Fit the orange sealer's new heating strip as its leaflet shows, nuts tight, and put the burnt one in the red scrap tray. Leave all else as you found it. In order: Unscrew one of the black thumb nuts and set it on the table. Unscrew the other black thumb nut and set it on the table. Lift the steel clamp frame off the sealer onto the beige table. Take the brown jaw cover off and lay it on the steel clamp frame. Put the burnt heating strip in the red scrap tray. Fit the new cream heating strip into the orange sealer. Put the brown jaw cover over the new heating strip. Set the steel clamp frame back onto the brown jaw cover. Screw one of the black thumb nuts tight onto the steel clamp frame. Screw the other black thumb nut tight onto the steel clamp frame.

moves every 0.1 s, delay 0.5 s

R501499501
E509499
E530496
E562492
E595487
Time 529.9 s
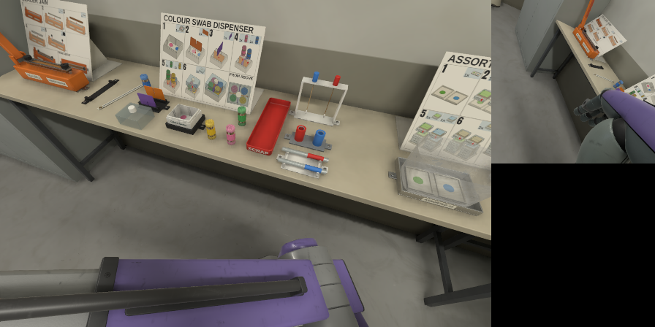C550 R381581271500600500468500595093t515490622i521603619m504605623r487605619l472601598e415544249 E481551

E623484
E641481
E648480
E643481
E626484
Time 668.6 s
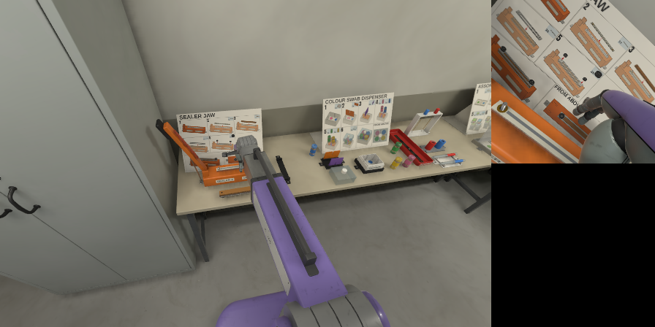C547 R492685428500600500482500598093t516492622i523602619m506600623r491531579l482532570e507632377 E490547

R506501476t500511500i500492503m500489500
R507501475t500511500i500491502m500489500
R507501475t500510500i500491501m500488500
R507501476t499508500i500490501m500488500
R506501476t500506500i500490500m500495500
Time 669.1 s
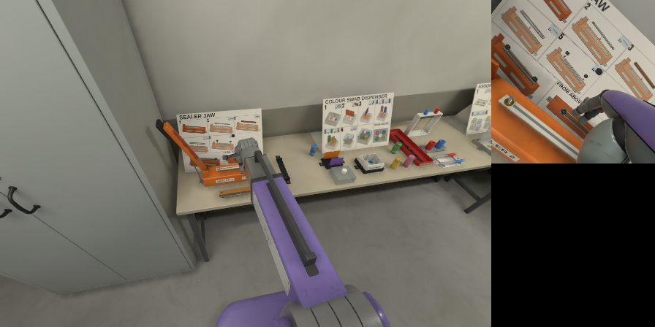C547 R493685424500600500482500598083t515498622i524598620m506595623r491531579l482532570e508632374 E490547

R506503477t500505500i500489500m500495500
R506506478t500505500m500497500
R505512482t500506500i500497500
R504517487t499500500i500498500
R503522493t499500500
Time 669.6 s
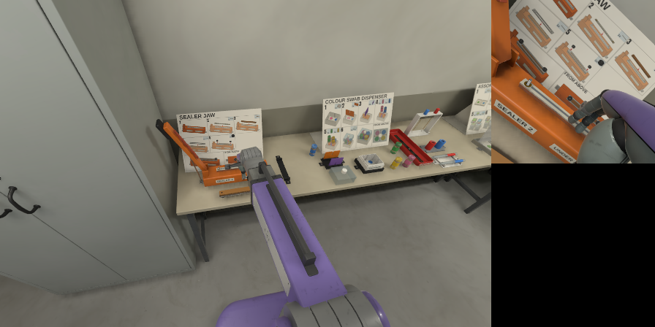C547 R495686413500600500482499598053t515513622i524584623m506578623r491531579l482532570e510632363 E490547

R502523497t500501500
R501523499t500503500i500498500m500498500r500500499
R501520499t501508498i500496499m500496499r500499496l501500498
R501512499t500501500i501500500m501500500r500500499l500500501
R501505500i500501500m500501500
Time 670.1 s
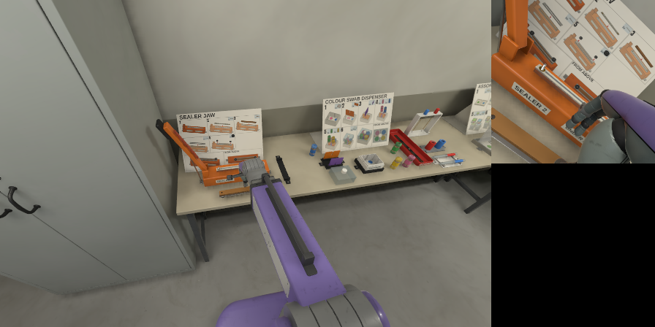C547 R497691404500600500482500598041t515519622i524575623m506574623r491531579l482532570e513636354 E490547

hold
Rt500499500m500501500
hold
hold
R500505499
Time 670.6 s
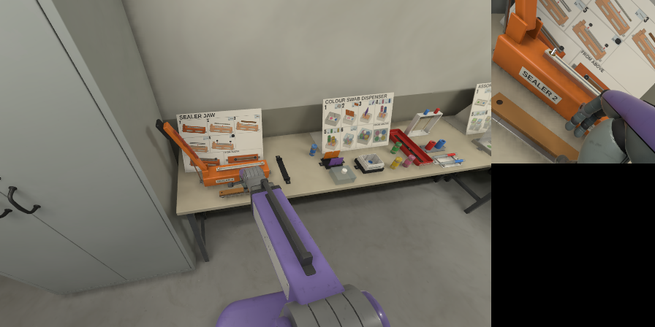C547 R498701403500600500482500598034t515523622i524572623m506572622r491531577l482532569e513644353 E490547

R500511499500499500500
R500515500
R501514500
R501508500
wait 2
Rt500502500i500499500m500499500
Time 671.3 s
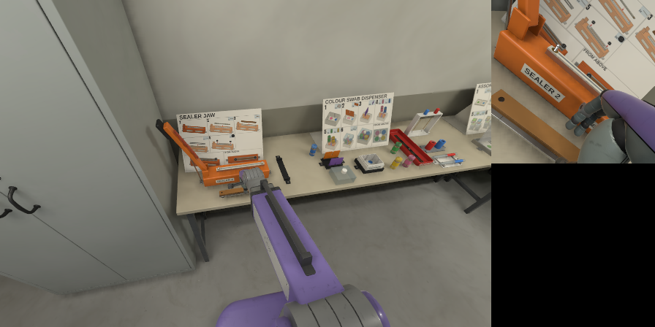C547 R498704404500600500482500598038t515521622i524574623m506574623r491531578l481532570e513646353 E490547

Rt500505500i500495500m500496500
hold
Rt500505500i500495500m500496500
Rt500504500i500495500m500496500
Rt500504500i500495500m500496500
Rt500504500i500495500m500496500
Rt500504500i500495499m500496500
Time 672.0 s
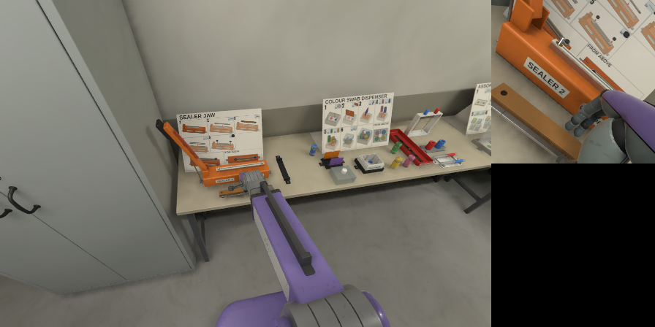C547 R498707404500600500482500598033t515524622i524571623m506572623r491531578l481532570e513649354 E490547

Rt500499500i500499500m500496500
Rm500495500
Rt500507498i499497499m500499499
Rt501516495i499493498m500496498r500499496l501500497
Rt502524491i499489497m499493496l502499496
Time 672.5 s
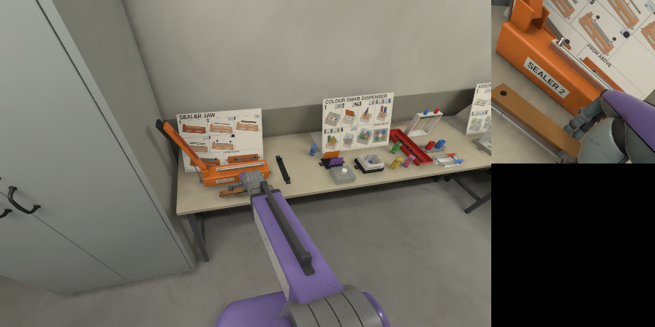C547 R498707404500600500482500598022t515529622i524565623m506566623r491531578l481532570e513649354 E490547

Rm499490496
R500498500t503521492i498489497r501499496l502500496
R500492500t503520493i498488497r501499496l502500496
R501482499r500499496
R501468499r500499496l501499496
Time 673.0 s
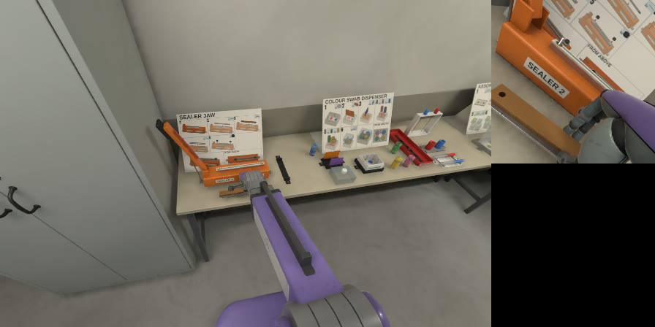C547 R498707404500600500482500598019t515530622i524564623m507565623r491531577l482532569e513649354 E490547

R501456501r500499496l500499496
R499453507
R498457515r500499496l500500498
R495472529r500499496l500501498
R493486541
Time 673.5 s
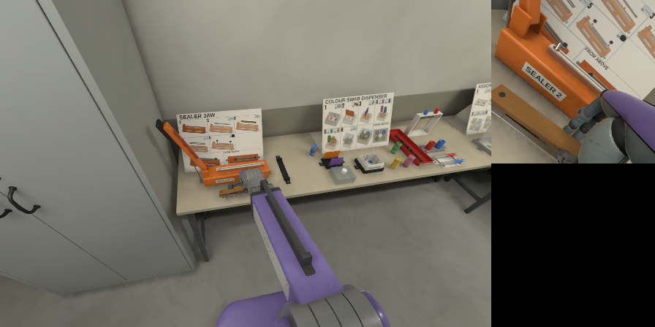C547 R498702404500600500482500598018t515531622i524564623m506564623r492529572l484531563e513646354 E490547

R492496548
R493499546500501500500r500501498
R495502535
R497504522
R499504510r500501498
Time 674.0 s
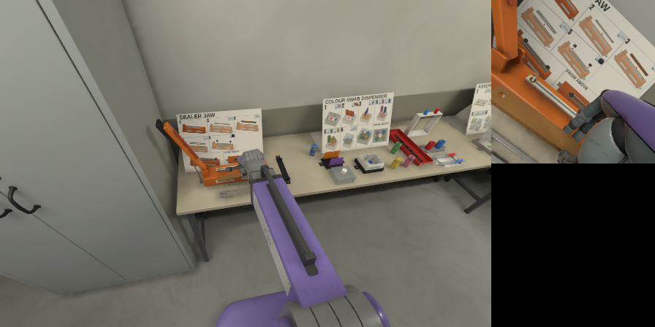C547 R496684411500600500481500598018t515530622i524563623m506564623r492528567l483530558e512631359 E490547

hold
hold
hold
hold
Rt504520493l501500503
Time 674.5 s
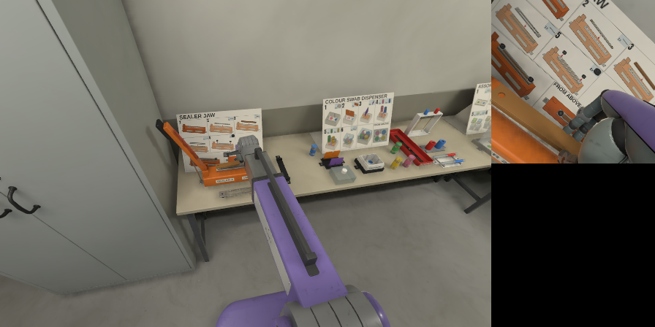C547 R493685429500600499482501598018t515530622i524563623m506564623r492528565l483531557e508632377 E490547

hold
Rr499500498
Rt502520492l501500503
hold
hold
hold
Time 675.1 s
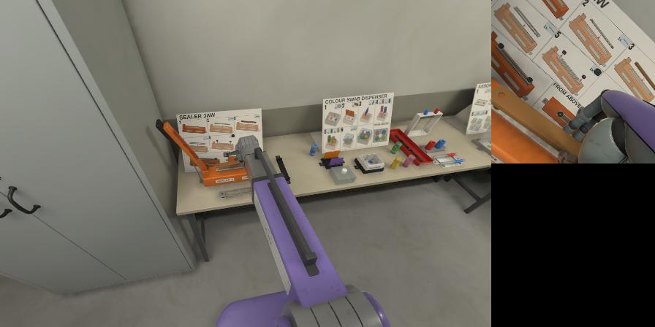C547 R493686429500600500482500598018t515530622i524563623m506564623r492529564l483531557e508632378 E490547

hold
hold
R502504500500500501500
R502509500500501502500
R502512500
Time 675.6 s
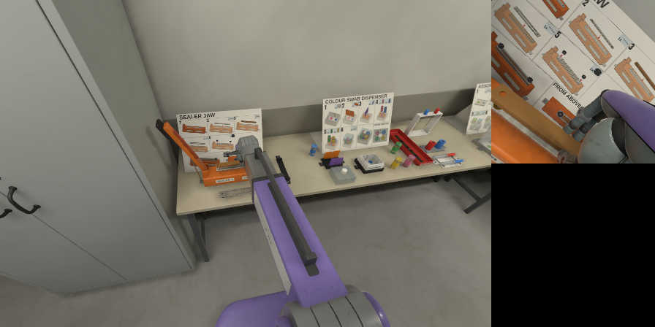C547 R493686429500600500482500598018t516530622i524564623m506564622r492529565l483531558e508632378 E490547

R501511499
R501510499
R501510499
hold
R501502500
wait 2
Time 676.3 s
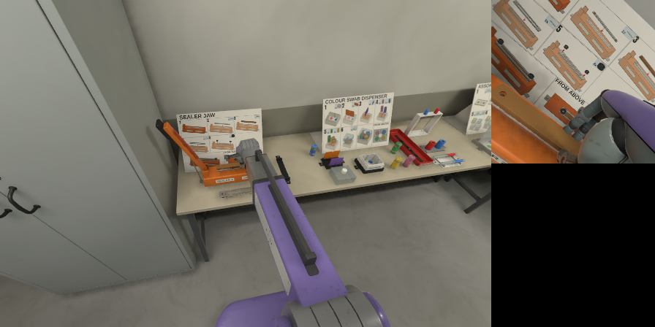C547 R493690429498600500483500599018t516530622i524564623m506564622r492529565l483531558e508636378 E490547

hold
R500500499t501510497i499494499m500495499r500500499l500500501
Rt501500500i500501500m500499500r500500501l500500501
Rt500499500m500501500r500500499l501500500
R501499499r500500499l501500500
R501498500t500500499i500501500m500501500r500500499
R501497500t500499500i500501500m500501500
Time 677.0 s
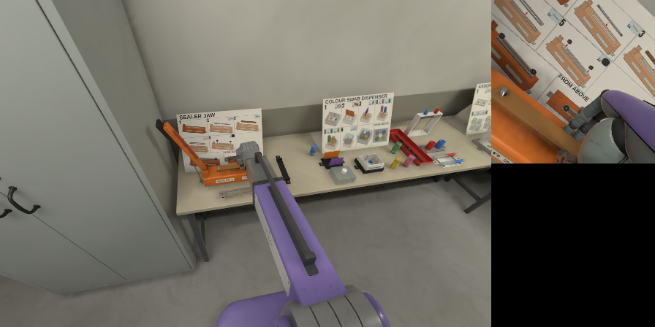C547 R493693429499600500483500599018t516530622i524564623m506564622r492529565l483531558e509638378 E490547

R501497500t500495500i500505500m500505500r500500501l500500501
R501495499t500492500i500508500m500508500r499500503l500500504
R501488496t500491500i500510500m500510500l500501508
R502481492r499502508l500501506
R504483481
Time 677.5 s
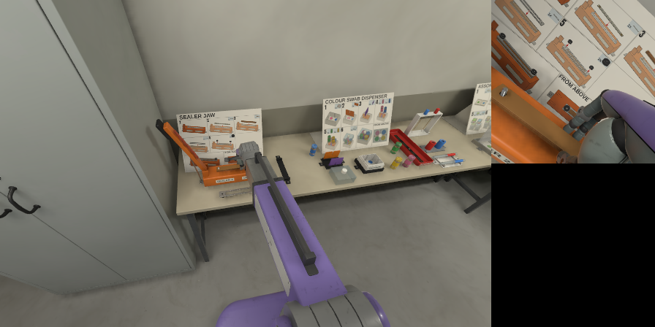C547 R493693429499600500483500599022t516528622i524565623m506566623r492529565l483530558e508638378 E490547

R506489469500500499500r500502506l500501502
R508495457i499501500r500501503l500501502
R509499452500499499500r500501503l500501506
R509507455l500501505
R507515463r500500502
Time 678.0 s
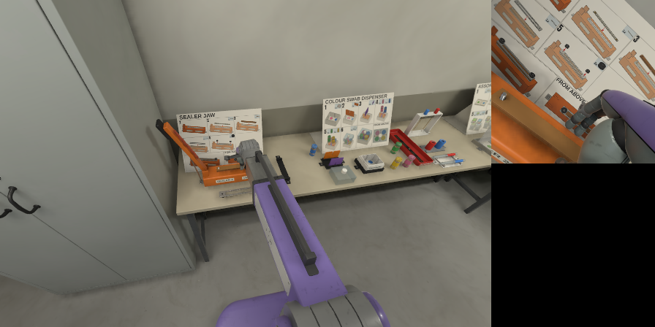C547 R493689428499600500483500599041t515520622i524575623m506576623r492529570l482531564e509635377 E490547

R505527477
R502535490
R501535497
R501527500
R501515500
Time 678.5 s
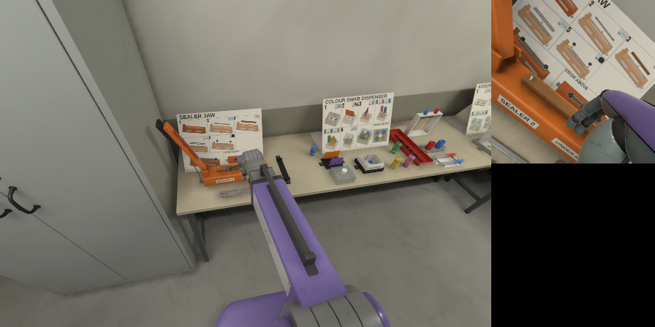C547 R497687409500600501482499598044t515518622i523577623m506577623r492532577l482532569e512633358 E490547

hold
hold
hold
hold
R501505499
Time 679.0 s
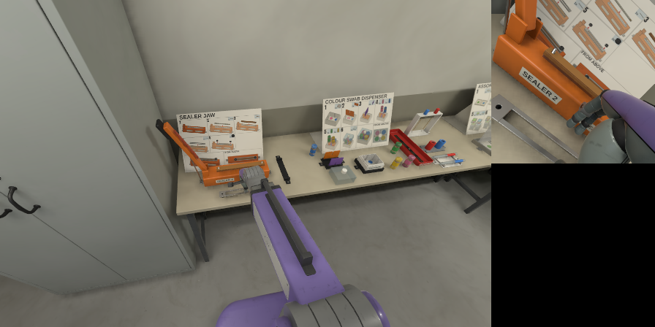C547 R498702403500600500482500598044t515518622i523577623m506577623r492531578l482532570e513645353 E490547

R501512499
R502515499
R502513499
R501508499
hold
hold
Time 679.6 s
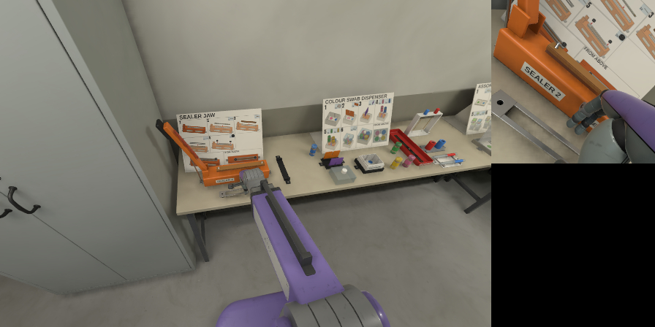C547 R498705403500600500482500598044t515518622i523577623m506577623r492531578l482532570e513646354 E490547

R501499499
hold
Rt500503500i500497500m500496500
Rt500505500i500495500m500495500
Ri500495500m500495500
Rt500504500i500495500m500495500
Rt499503500i500495500m500495500
Rt499503500i500495500m500495500
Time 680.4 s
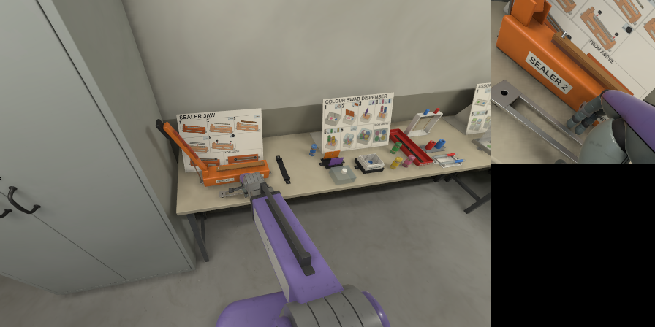C547 R498709403500600500482500598044t515518622i523577623m506577623r492531578l482532570e513651353 E490547

Rt500504500i500494500m500501500
Rt500499500i500494500
Rt501504499i500497499m500496499r500500499
Rt501513496i499494498m500491497r500499496l501499498
Rt502522493i499491497m500488496l502499496
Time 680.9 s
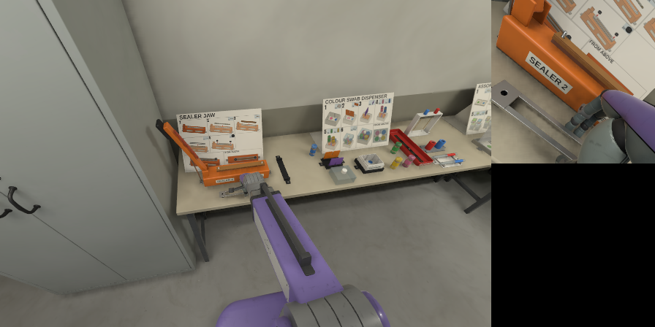C547 R498709403500600500482500598032t515523622i523570623m506570623r492531578l482532570e513651353 E490547

Rt502523493i499490497m500490496r500499496
R501496500i499489497m500490496r500499496l502500496
R501490500m499489497r500499496l501499496
R501479500r500499496l501499496
R501468500r500499496l501499496
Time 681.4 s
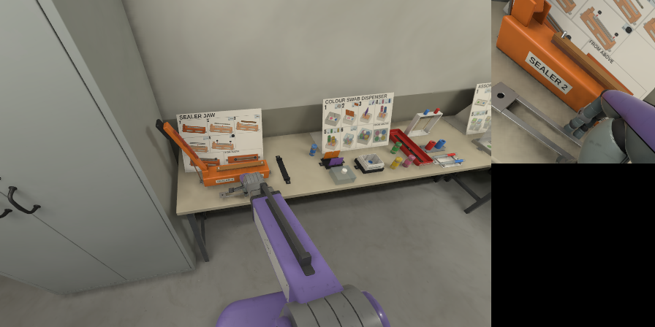C547 R498709403500600500482500598029t515523622i524567623m506567623r492531578l482532570e513651353 E490547

R500459500r500499496l501500496
R500455501499500499500m500489496r500499496
R499458508r500499496l500500498
R497469520500500500500r500499496l500500498
R495480533
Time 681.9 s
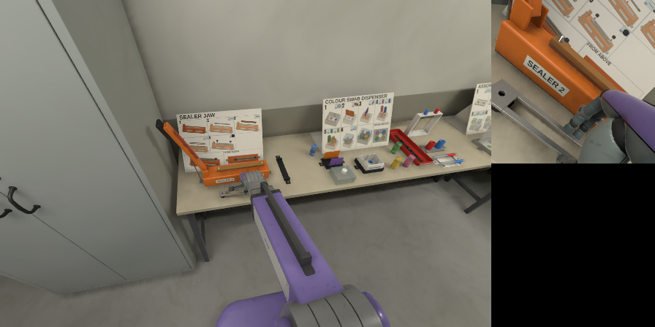C547 R498706403500600500482500598027t515525622i524566623m506567623r492530572l483531563e513648353 E490547

R493491541
R493497542i498490498r500501497l500501499
R493499540
R494500533
R496503523
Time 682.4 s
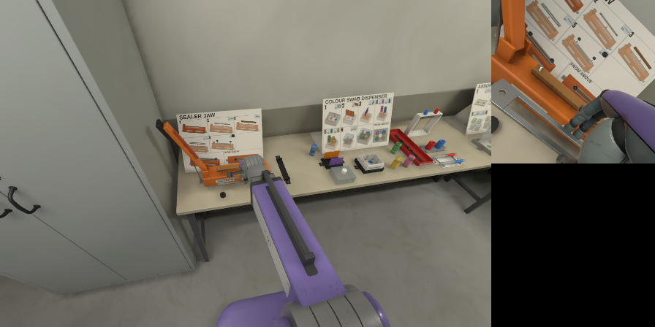C547 R497687407501600499482501598027t515525622i524566623m506567623r492528567l483530558e512633356 E490547

R499504512
hold
hold
hold
Rl501500503
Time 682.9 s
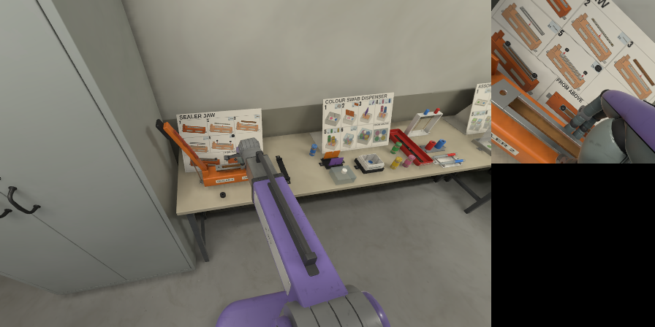C547 R494685426500600499482501598027t515525622i523567623m506567623r492529564l483531556e508632375 E490547

hold
Rl501500503
Rl501500503
Rr499500498
hold
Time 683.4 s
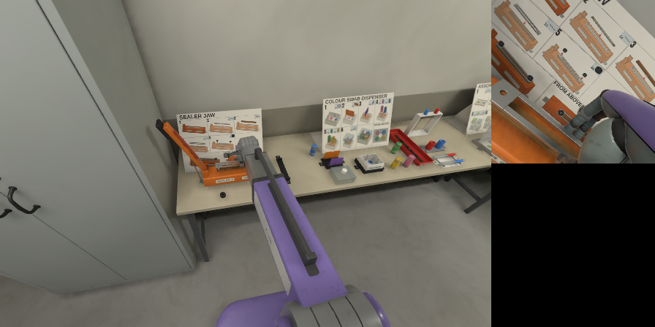C547 R493687429500600500482501598027t515525622i523567623m506567623r492529564l483531556e508633378 E490547

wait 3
R500502500501501498500
R499505501501501497500
R499507501
R500507500
R501507499
R501506499
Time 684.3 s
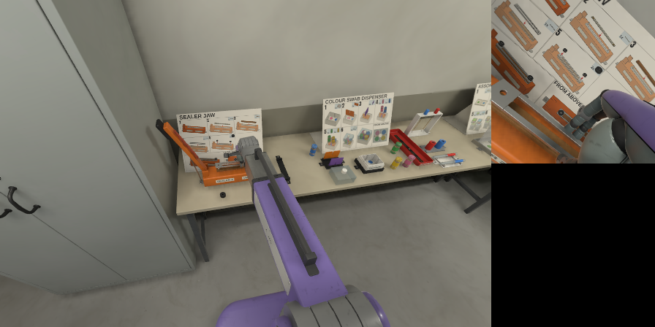C547 R493687429501600500482500598027t515525622i523567623m506567623r492529565l483531558e508633378 E490547

R501504500
hold
R501499499
hold
hold
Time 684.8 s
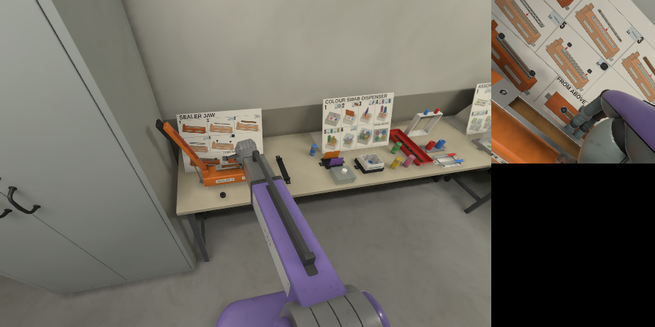C547 R493691429503600500483500599027t515525622i523567623m506567623r492529565l483531558e506636378 E490547

hold
hold
hold
hold
R501500499t501512497i499494499m500494498r500500499l500500501
Rt500501500i500499500m500499500r500500499l500500501
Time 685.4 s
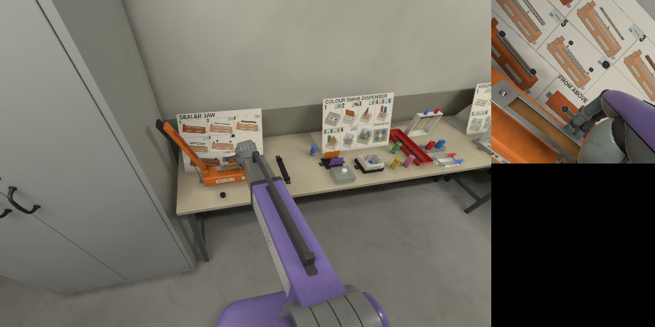C547 R493692429503600500483500599027t515525622i523567623m506567623r492529565l483531558e506637378 E490547

Rt500499500i500501500m500501500r500500499l501500500
R500499500r500500499l501500500
Rt500499500i500501500m500501500r499500500
R501498500i500501500m500501500r499500500
R501497499t500496500i500504500m500505500
R501494499t500495500i500507500m500507500r500501504l500501504
R499487497t500496500r500501506l500500505
R496480493t500499500l500501509
R489481483t500501500l500501507
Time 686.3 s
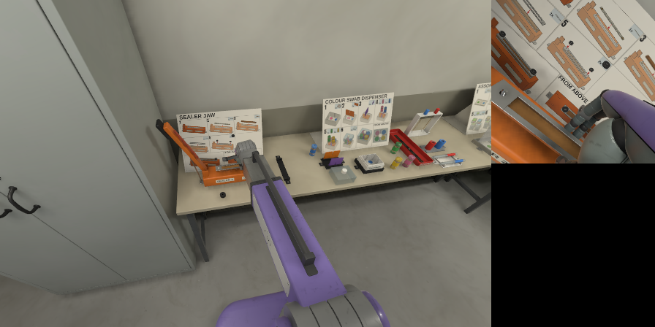C547 R493692430503600500483500599031t515522622i523568623m506569623r492529565l483531558e506637379 E490547

R482488471r500501503
R475495461500500501500m500500499r499501503
R470498455500500502500r499501503l500501502
R469499453r499501503l500501502
R471501456500500502500r500501503l500501502
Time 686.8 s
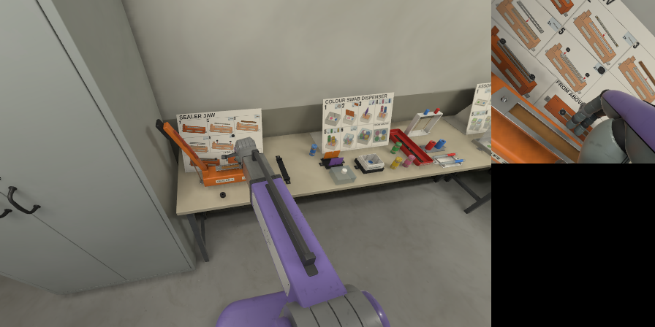C547 R492686428503600500483500599042t515518622i523575623m507576623r492530572l482531564e506634377 E490547

R476510463
R481522472499499502500r500500501
R490535484499499501500l501500502
R496542494
R500539499l501500501
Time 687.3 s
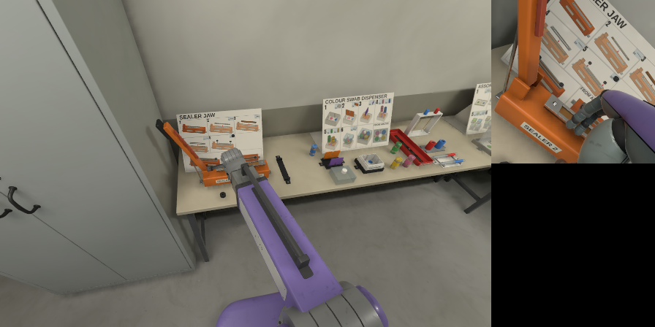C547 R478685408502600501483499599041t515519622i523575623m507576623r491531576l481532568e497631360 E490547

R501529500
R502515499
R502505499
hold
R501499500
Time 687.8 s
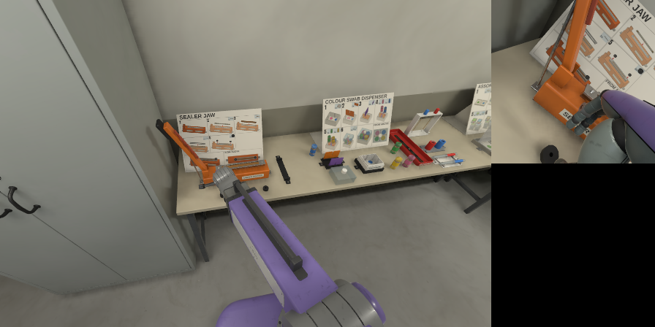C547 R471699399500600500483500598041t515519622i523575623m506576623r491531578l482533570e491641350 E490547

hold
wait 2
R501506499
R502512499
R502515499
R502512499
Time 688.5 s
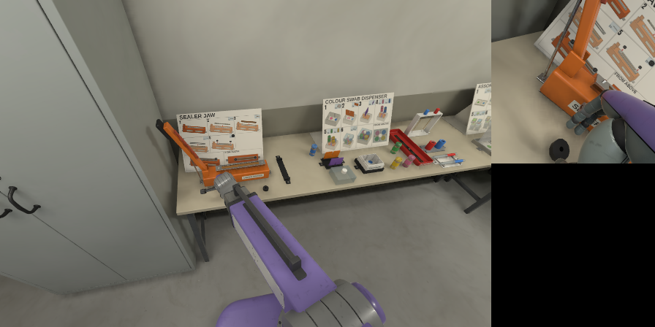C547 R472705399500600500483500598041t515519622i523575623m506576623r491531578l482533570e491648351 E490547

R502508499
hold
hold
hold
Rt500504500i500495500m500497500
Rt500505500i500494500m500496500
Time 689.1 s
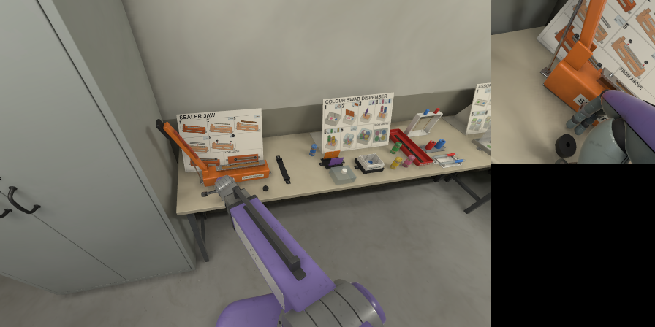C547 R472710399500600500483500598041t515519622i523575623m506576623r491531578l482533570e492652351 E490547

Rt500505500i500494500m500496500
Rt500505500i500494500m500496500
Rt500504500i500494500m500496500
Rt500504500i500494500m500496501
Rt500504500i500493499m500496500
Rt500500499i500498500m500495500
